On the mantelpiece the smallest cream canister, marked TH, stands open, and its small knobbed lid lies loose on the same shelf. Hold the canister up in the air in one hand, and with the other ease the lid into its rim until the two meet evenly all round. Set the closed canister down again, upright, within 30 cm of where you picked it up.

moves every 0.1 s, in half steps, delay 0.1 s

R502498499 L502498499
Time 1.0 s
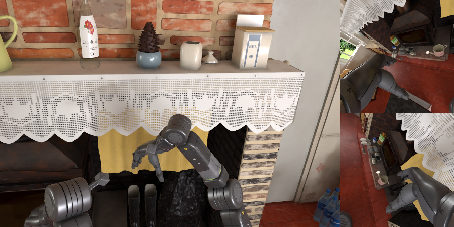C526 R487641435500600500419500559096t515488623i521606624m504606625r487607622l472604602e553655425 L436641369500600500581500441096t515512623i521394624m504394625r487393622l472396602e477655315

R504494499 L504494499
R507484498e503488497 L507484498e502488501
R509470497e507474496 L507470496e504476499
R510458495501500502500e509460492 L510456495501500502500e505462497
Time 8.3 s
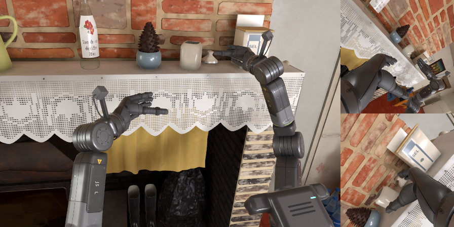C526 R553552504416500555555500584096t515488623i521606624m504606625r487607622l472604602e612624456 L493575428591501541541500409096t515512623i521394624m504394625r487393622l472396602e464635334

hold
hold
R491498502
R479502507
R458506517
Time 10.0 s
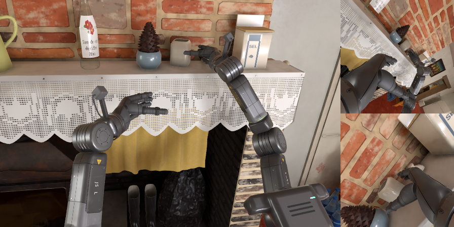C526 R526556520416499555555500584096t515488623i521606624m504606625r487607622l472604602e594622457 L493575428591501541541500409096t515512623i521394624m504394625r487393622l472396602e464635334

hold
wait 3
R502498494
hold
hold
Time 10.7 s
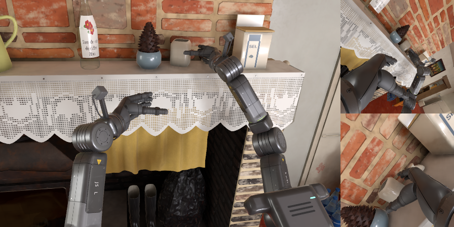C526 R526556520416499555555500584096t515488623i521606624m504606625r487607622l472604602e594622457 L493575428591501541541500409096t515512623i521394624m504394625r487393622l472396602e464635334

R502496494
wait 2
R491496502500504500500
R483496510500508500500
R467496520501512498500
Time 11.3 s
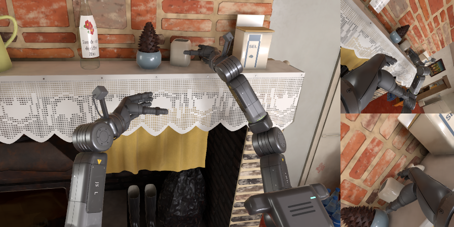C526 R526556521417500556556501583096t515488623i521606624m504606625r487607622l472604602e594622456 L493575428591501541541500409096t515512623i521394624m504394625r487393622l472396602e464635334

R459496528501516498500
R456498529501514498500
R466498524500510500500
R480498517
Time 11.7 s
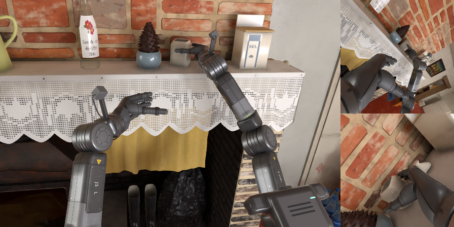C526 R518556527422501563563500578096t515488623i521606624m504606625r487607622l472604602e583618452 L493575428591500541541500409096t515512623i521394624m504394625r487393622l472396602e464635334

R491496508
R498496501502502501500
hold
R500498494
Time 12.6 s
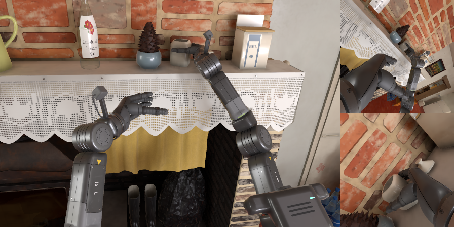C526 R516556530424500565565500576096t515488623i521606624m504606625r487607622l472604602e578617450 L493575428591501541541500409096t515512623i521394624m504394625r487393622l472396602e464635334

Rt500511501i500494501m500488500r500488500l500492504
Rt500513500i500504499m500488500r500488500
Rt500512500m500488500r500488500l501494503
Rt500503501i500495501m500501500r500497500l501496502
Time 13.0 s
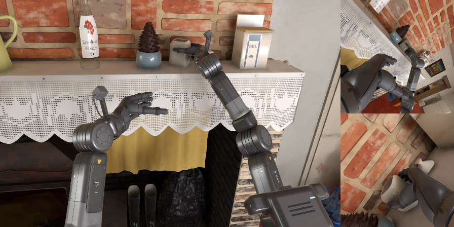C526 R516556530424500565565500576081t515500624i521600625m504594625r488594622l472596606e578617450 L493575428591501541541500409096t515512623i521394624m504394625r487393622l472396602e464635334

Rt501517501i500483502m500499500r500498500
Rt502534498i499476502m500495500r500497500
Rt502540495i499479500m500491499r500494500
Rt502538495i499483501m500490499
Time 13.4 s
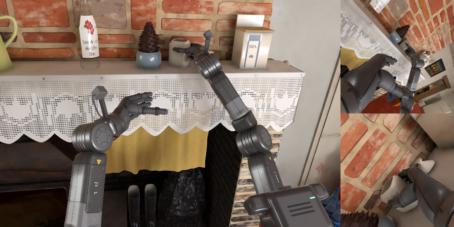C526 R516556529423500564564500577074t515504625i521593626m504593625r487593621l473592608e578617450 L493575428591501541541500409096t515512623i521394624m504394625r487393622l472396602e464635334

R503494497t501539494i500482500m500488499r501493500l500499501
R503490497r501493500
R505484489i500481500 L503498497
R510476478500498500500
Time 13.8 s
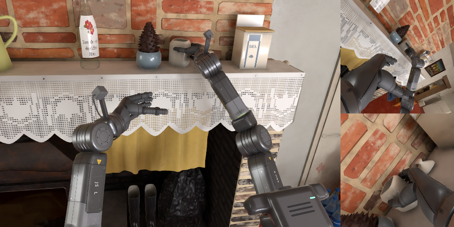C526 R516556530424500565565500576072t516504625i521592626m504592625r487592621l473591609e578617450 L493575428591501541541500409096t515512623i521394624m504394625r487393622l472396602e464635334

R517472463500496500500 L506498495
R524472446499490502500 L507498496
R526478432499482502500 L507498496
R527484422500474500500 L509498498
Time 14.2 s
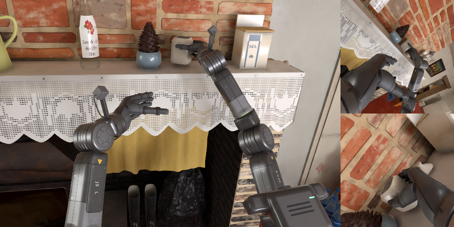C526 R518552524422500562562500578072t516504625i521592626m504592625r487592621l473591609e581615449 L493575428591500541541500409096t515512623i521394624m504394625r487393622l472396602e464635334

R522490417501468498500 L509498498
R519494412502464501500 L506498500
R512500408500460500500 L505498497
R509510405500460500500 L505498497
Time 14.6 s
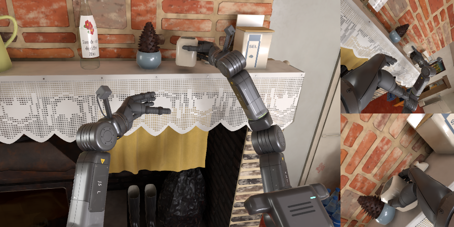C526 R523550509411500546546500589072t516504625i521592626m504592625r487592621l473591609e593618454 L495575429591501541541500409096t515512623i521394624m504394625r487393622l472396602e464635334

R504518399500458500500e553528519 L507498498
R503530397500460500500 L507498498
R501534394500460500500 L507498498
R499538394501460498500 L507498498
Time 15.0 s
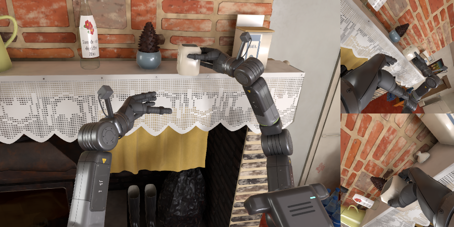C526 R524554489402500521521500598072t516504625i521592626m504591625r487592621l473591609e603623457 L496575429591501541541500409096t515512623i521394624m504394625r487393622l472396602e464634334

R499538396501460498500 L507498498
R497538395500458500500 L507498498
R497538395500458500500t500539493i500482500m501489499r500493501 L505498497502500499500
R497538395500458500500 L505498497
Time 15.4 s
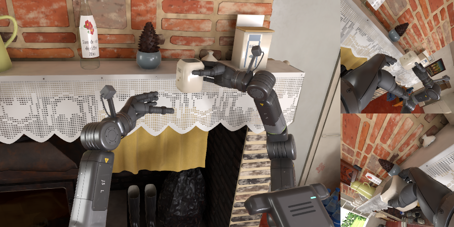C526 R523562469400500494494500600072t516504625i521592626m504591625r487592621l473591609e609630461 L497575430591501541541500409096t515512623i521394624m504394625r487393622l472396602e465634335

R496536399500462500500 L505500497
R496532407500464500500 L505498497
R497526422501470498500e513516506
R499518446500478500500 L503498497
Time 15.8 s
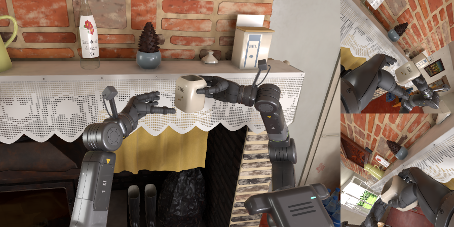C526 R523570448405500469469500595072t515504625i521592626m504592625r487592622l473591609e612636463 L498575430591500541541500409096t515512623i521394624m504394625r487393622l472396602e464635335

R499508466500488500500
hold
hold
hold
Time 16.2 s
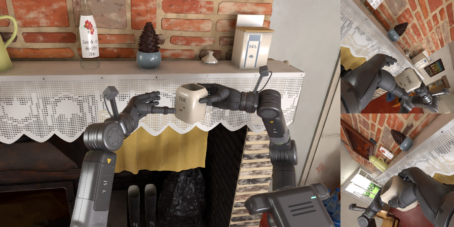C526 R523572441409500460460500591072t515504625i521592626m504592625r487592622l473591609e613637464 L499575430591500541541500409096t515512623i521394624m504394625r487393622l472396602e464635335

hold
hold
L502496494
L502496492
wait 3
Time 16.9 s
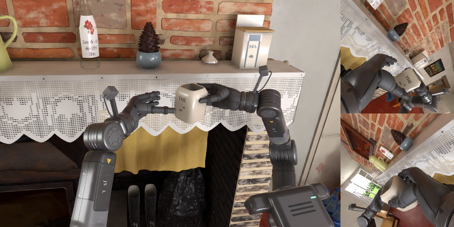C526 R523572441409500460460500591072t515504625i521592626m504592625r487592622l473591609e613637464 L499575430591500541541500409096t515512623i521394624m504394625r487393622l472396602e464635335

L509498498499500502500
L518496503498500501500
L535496510497500503500
L548496514
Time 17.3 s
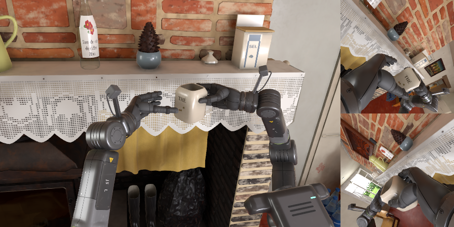C526 R522572441409500460460500591072t515504625i521592626m504592625r487592622l473591609e613637464 L501575431591501541541500409096t515512623i521394624m504394625r487393622l472396602e465634335

L557496519498502501500
L559496519498502501500
Rt502539494m500489499r501493500 L549498516
R500498494 L540500512
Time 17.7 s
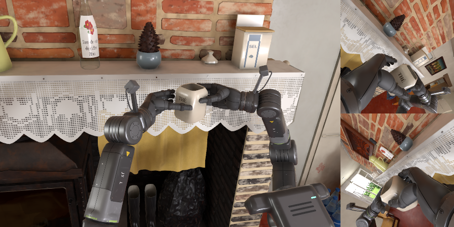C526 R523572441409500460460500591072t515504625i521592626m504592625r487592622l473591609e613637464 L511574435592503540540499408096t515512623i521394624m504394625r487393622l472396602e469631338

L524498505
L515496500
L507498498
hold
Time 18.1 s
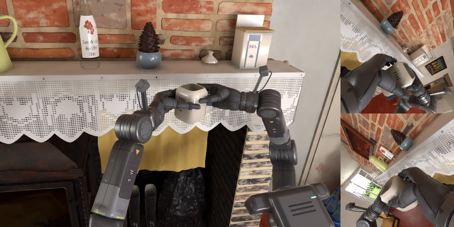C526 R523573441409500460460500591072t515504625i521592626m504592625r487592622l473591609e613637464 L516574437592503540540499408096t515512623i521394624m504394625r487393622l472396602e471630340

hold
Lt500498501i500502501m500503500r500503500l500502501
Lt500492501i500508501m500508500r500509500l500506503
Lt500489501i500511501m500512500r500512500l500508504
Lt500488500i500513500m500512500r500512500
Lt500488500i500511500m500512500r500512500l500504502
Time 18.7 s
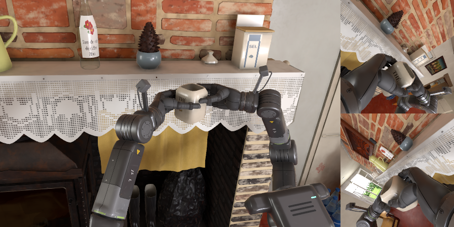C526 R523573441409500460460500591072t515504625i521592626m504592625r487592622l473591609e613637464 L516575437592503540540499408088t515505624i521402626m504401625r488401622l472401605e471629340

Lt500495500i500501500m500502500r500506500l501506503
Lt500486501i500506501m500502500
Lt501470499i500514501m500505500r500503500
Lt502460495i499521500m500510499r500505500
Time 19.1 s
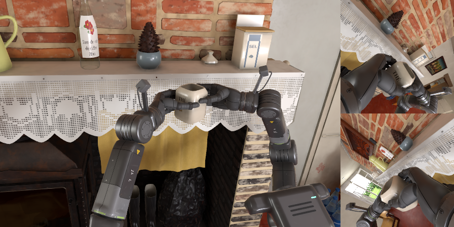C526 R523573441409500460460500591072t515504625i521592626m504591625r487592622l473591609e613637464 L516575437592503540540499408076t516498624i521408625m504408625r487409622l473408608e471629340

Lm500511499
L499498496t501461494i499524499m500514499r500507500l500503501
Lt501462494i500525499
Lr501507500
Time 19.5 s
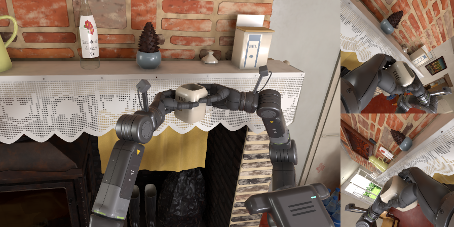C526 R523573441408500460460501592072t515504625i521592626m504591625r487592622l473591609e613637464 L516574437591503540540499408072t516495625i520408626m504408625r487409621l473410609e471629340

hold
Rt501520499i500491501m500495500r500497500
Rt501500500i500499500m500499500r500499500
Rt500499500i500501500m500501500r500501500l500501500
Rt500498500i500501500m500501500r500502500l500502500
Rt500499500i500502500m500502500r500502500l500503499
Rt500498500i500502500m500503500r500503500l500503499
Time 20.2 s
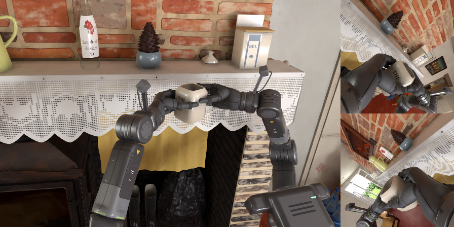C526 R523572441408500460460500592077t516502625i521594625m504593625r487594621l473592608e613637464 L516575437592503540540499408072t516495625i521408626m504408625r488409621l473412610e471629340

Rt500493500i500505500m500506500r500506500l500508497
Ri501506500l500507497
Ri501505500m500503500r501503500
Ri500501500
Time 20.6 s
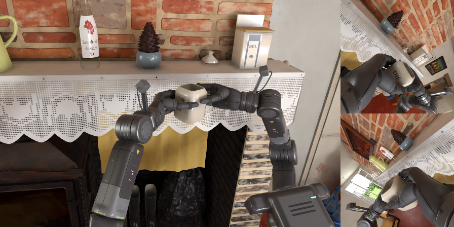C526 R523572441409500459459500591088t515496625i521600625m503599625r487599622l473597606e613637464 L516575437592503540540499408072t516495625i521408626m504408625r488409621l473412610e471630340

R506498500t500494499i500504499m501506500r500506500l499505497
R519496506t500493498m501507500r500506500l499505497 Lt500462494m501513499
R540492514r500506500
R560488522m500502500
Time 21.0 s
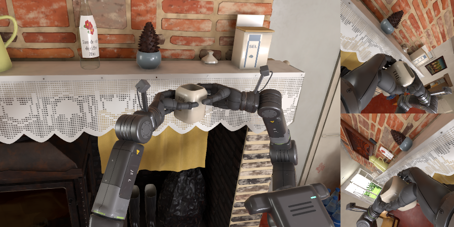C526 R524572442409500460460500591096t515491624i521605624m504604625r487604622l472601604e614637464 L516575437592503540540499408072t516495625i521408626m504408625r488409621l473412610e471630340

R564488523
R555490518
R533494507
R513496499
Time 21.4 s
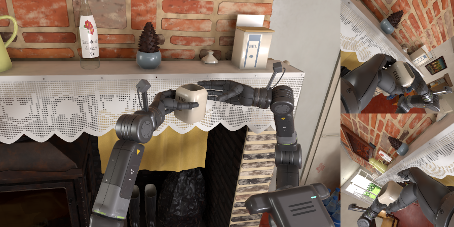C526 R535571447409500460460500591096t516488623i521606624m504606625r488607622l472602604e619641464 L516575437592503540540499408072t515495625i521408626m504408625r488409621l473412610e471630340

hold
hold
hold
hold
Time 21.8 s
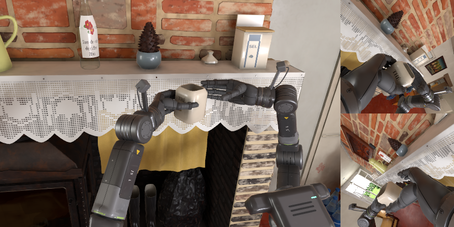C526 R537570447409500460460500591096t516488623i521606624m504606625r488607622l472602604e619641464 L516575437592503540540499408072t515495625i521408626m504408625r488409621l473412610e471630340

hold
R502498499
hold
hold
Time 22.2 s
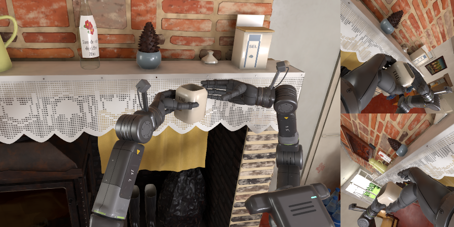C526 R537571447409500460460500591096t516488623i521606624m504606625r488607622l472602604e619641464 L516575437592503540540499408072t515495625i521408626m504408625r488409621l473412610e471630340

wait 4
Ri499500500m500497500
Ri498500500m500481498r500487502l500499501
Ri496500500m500453483r500454492l502474506
Ri495500499m501444459r501438468l506445493
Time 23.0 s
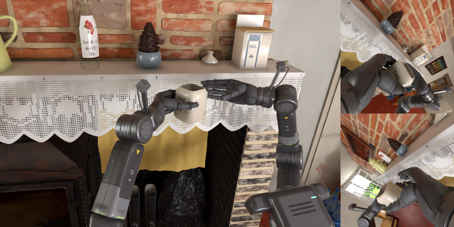C526 R537571447409500460460500591096t515488623i520606624m504594624r488600623l472601604e619641464 L516575437592503540540499408072t515495625i521408626m504408625r488409621l473412610e471630340

Rm502459454r502449450l507440465
Ri498500500m502483466r502478454l505463454
Rr500496475l501490464
Rr501500491l500501487
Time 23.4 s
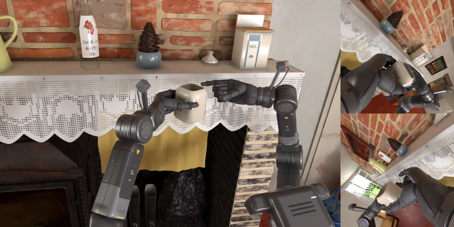C526 R537571447409500460460500591072t515488623i515606623m506544577r490540572l479537569e620641464 L516575437592503540540499408072t515495625i521408626m504408625r488409621l473412610e471630340

Rl501500497
Rr501500498l501500498
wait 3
Rl500501499 Lt502462494
hold
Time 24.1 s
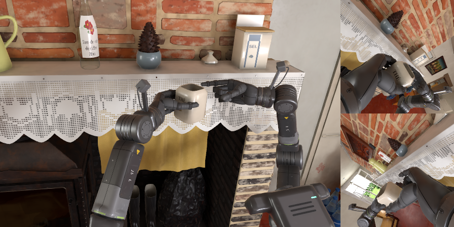C526 R537571447409500460460500591071t516488623i515605624m506543575r490540566l479539560e620641464 L516575437592503540540499408072t515495625i521408626m504408625r488409621l473412610e471630340

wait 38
R503496503500504500500t500510502i500497501 Lt503462494i499524499r500507501
R505492512501508498500t500515502i500491502
R509488527499518496500t499516501i499489501
R511484541500526494500t499512500i499488500
R517480551498534493500t500510500i500489500
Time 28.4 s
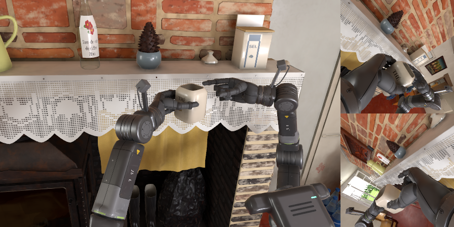C526 R538570451406501465465501594054t515501625i515597626m506543575r490540566l479539560e619640463 L516575437592503540540499408072t516495625i520408626m504408626r487409622l473412610e471630340

R517478557498538491500t500508500i500488500
R518476559498538491500t500509500i500487500e496468484
R516476561498538491500t500505500i500495500
R516476561498540491500t500503500i500495500
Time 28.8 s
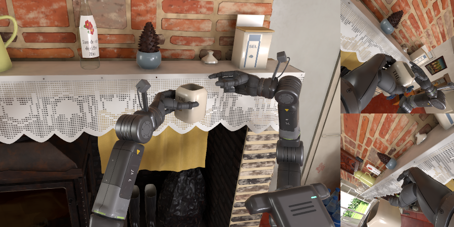C526 R541566463401506487487503599035t515512625i515582625m506543575r490540566l479539560e618635461 L516575437592503540540499408072t516495625i520408626m504408626r487409622l473412610e471630340

R516476561498540491500t500502500
R514476560498540491500t500504499i501492499m500500499r500500499l500500499 Lt500462494i500524499r501505500
R514476560498540491500t500501500i500499500r499500500l500499500
R514478560498540491500
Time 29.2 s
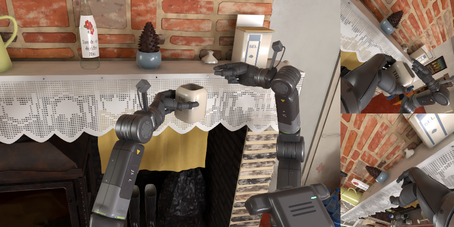C526 R544562477402512513514505599028t515516624i515576625m506543574r490540566l479539560e615628458 L516575437592503540540499408072t516495625i520408626m504408626r487409622l473412610e471630340

R514476560498538493500
R514476560498538493500m500500501
R513476562498540491500l500501500
R513476562498540491500
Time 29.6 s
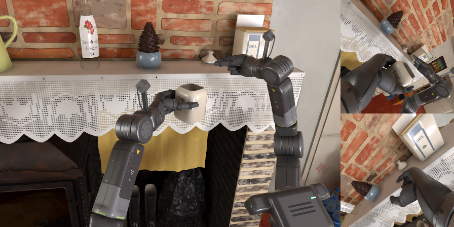C526 R547558491409518537539505592029t515516624i515577625m506543574r490540566l479538560e610621454 L516575437592503540540499408072t515495625i521408626m504408626r488408622l473412610e471630340

R511476562500540492500
R509480563500538492500
R505484568500536494500
R500490571498534493500
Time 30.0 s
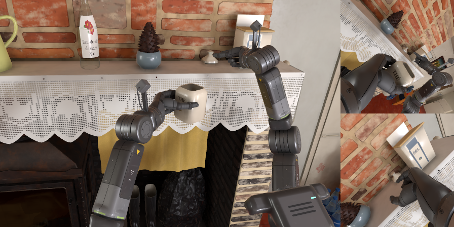C526 R550555504423524559562502579029t515516625i515577625m506543575r490540566l478539560e603615450 L516575437592503540540499408072t515495625i521408626m504408626r488408622l473412610e471630340

R495496567500528494500
R493500552501520496500
R494502536501512498500
R498498514500506500500
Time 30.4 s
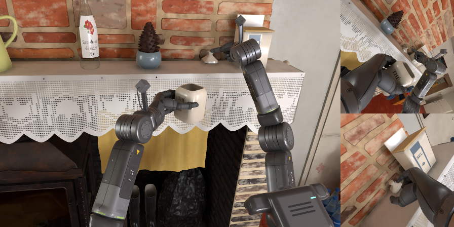C526 R550554519437528572575500566029t515516625i515577625m506543575r490540566l478539560e593610446 L516575437592503540540499408072t515495625i521408626m504408626r488408622l473412610e471630340

hold
R502496494
hold
hold
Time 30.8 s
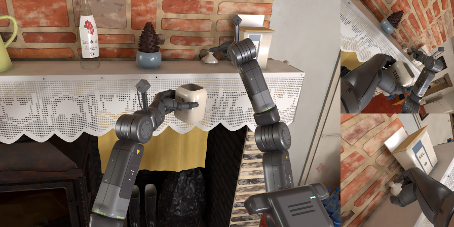C526 R550554521439528574577500564029t515516625i515577625m506543575r490540566l478539560e591610445 L516575437592503540540499408072t515495625i521408626m504408626r488408622l473412610e471630340

hold
hold
R498496493
hold
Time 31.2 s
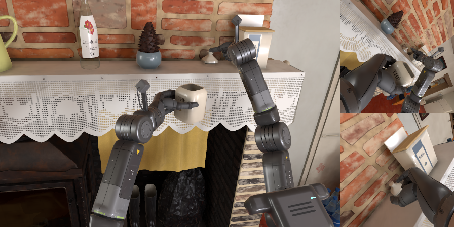C526 R550555521439528574577500564029t515516625i515577625m506543575r490540566l478539560e591610445 L516575437592503540540499408072t515495625i521408626m504408626r488408622l473412610e471630340

hold
hold
hold
R500502506
R501506519500498500500
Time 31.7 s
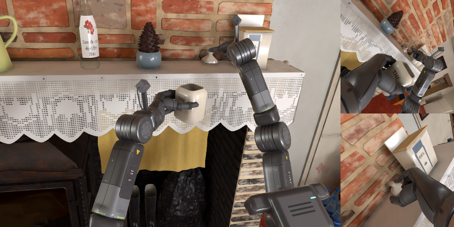C526 R549554521439528574577500564029t515516625i515577625m506543575r490540566l478539560e591610445 L516575437592503540540499408072t515495625i521408626m504408626r488408622l473412610e471630340

R499514539500494500500
R499520554500490500500
R498524564502490501500
R499524562502490501500
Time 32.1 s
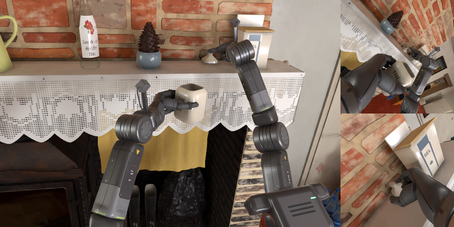C526 R549557528436528572575500566029t515516625i515577625m506543575r490540566l478539560e590611447 L516575437592503540540499408072t515495625i521408626m504408626r488408622l473412610e471630340

R493520552502492501500
R491514537
R488506519
R493502509500500500500
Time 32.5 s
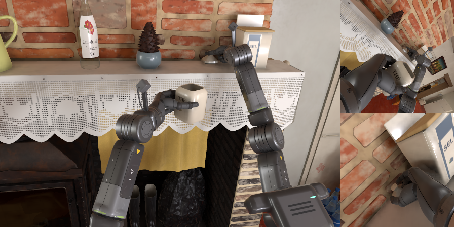C526 R548562540432528568571500571029t515516625i515577625m506543575r490540566l478539560e586613448 L516575437592503540540499408072t515495625i521408626m504408626r488408622l473412610e471630340

hold
hold
R501498496
hold
